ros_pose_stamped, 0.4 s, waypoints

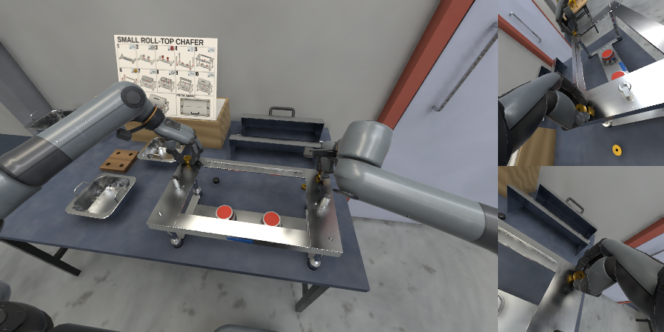R 531 -155 193, 2 0 -100, 99 -10 2, 16, tips 14 30 123, 25 62 124, 6 64 125, -14 43 56. L 542 251 187, 0 3 -100, -24 97 3, 15, tips 17 -32 123, 25 -61 123, 6 -65 124, -14 -43 57. Base. Camera 129 10 603, 70 8 -71, 12 -99 0
right_pose: {position: {x: 0.5313, y: -0.1553, z: 0.1926}, orientation: {x: 0.742, y: 0.671, z: 0.009, w: 0.007}}
right_gripper: {position: 0.0157}
right_thumb: {thumb_x: 0.0137, thumb_y: 0.0304, thumb_z: 0.1235}
right_index: {index_x: 0.0248, index_y: 0.0617, index_z: 0.1240}
right_middle: {middle_x: 0.0056, middle_y: 0.0636, middle_z: 0.1246}
right_ring: {ring_x: -0.0135, ring_y: 0.0427, ring_z: 0.0565}
left_pose: {position: {x: 0.5416, y: 0.2513, z: 0.1873}, orientation: {x: -0.122, y: 0.992, z: 0.014, w: 0.002}}
left_gripper: {position: 0.0146}
left_thumb: {thumb_x: 0.0167, thumb_y: -0.0319, thumb_z: 0.1229}
left_index: {index_x: 0.0248, index_y: -0.0608, index_z: 0.1233}
left_middle: {middle_x: 0.0056, middle_y: -0.0652, middle_z: 0.1237}
left_ring: {ring_x: -0.0136, ring_y: -0.0428, ring_z: 0.0566}
base: {forward: 0.0000, left: 0.0000, turn_left: 0.000}

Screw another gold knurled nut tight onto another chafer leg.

right_pose: {position: {x: 0.5320, y: -0.1558, z: 0.1916}, orientation: {x: 0.761, y: 0.649, z: 0.007, w: 0.007}}
right_gripper: {position: 0.0008}
right_thumb: {thumb_x: 0.0214, thumb_y: 0.0585, thumb_z: 0.1130}
right_index: {index_x: 0.0239, index_y: 0.0496, index_z: 0.1195}
right_middle: {middle_x: 0.0056, middle_y: 0.0481, middle_z: 0.1181}
right_ring: {ring_x: -0.0134, ring_y: 0.0428, ring_z: 0.0564}
left_pose: {position: {x: 0.5443, y: 0.2496, z: 0.1802}, orientation: {x: -0.088, y: 0.996, z: 0.014, w: -0.002}}
left_gripper: {position: 0.0001}
left_thumb: {thumb_x: 0.0197, thumb_y: -0.0590, thumb_z: 0.1119}
left_index: {index_x: 0.0242, index_y: -0.0510, index_z: 0.1196}
left_middle: {middle_x: 0.0056, middle_y: -0.0536, middle_z: 0.1191}
left_ring: {ring_x: -0.0135, ring_y: -0.0429, ring_z: 0.0566}
